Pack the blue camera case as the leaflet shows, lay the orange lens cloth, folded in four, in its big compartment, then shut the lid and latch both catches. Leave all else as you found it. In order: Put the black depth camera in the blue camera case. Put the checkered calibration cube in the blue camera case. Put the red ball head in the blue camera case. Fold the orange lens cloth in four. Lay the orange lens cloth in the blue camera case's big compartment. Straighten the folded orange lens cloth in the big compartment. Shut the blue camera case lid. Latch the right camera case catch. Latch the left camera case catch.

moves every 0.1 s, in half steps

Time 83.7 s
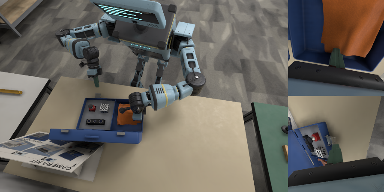C560 R417690376497586450504550586000e361653453 L488703326500600499505501600000e561649350

hold
L500504500
L500506500
L500506500
L500506500
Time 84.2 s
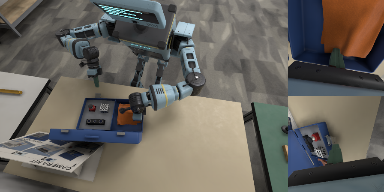C560 R417690376497586450504550586000e361653453 L488704326500600499505501600000e561649350

L501506497
L499506492
L500506487
L499506485
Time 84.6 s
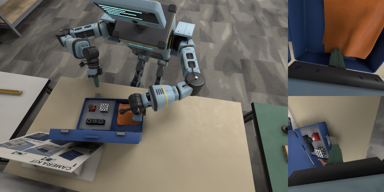C560 R417690376497586450504550586000e361653453 L488704325500600500506500600000e561649350

L498506488
L498506488
L499506485
L499506485
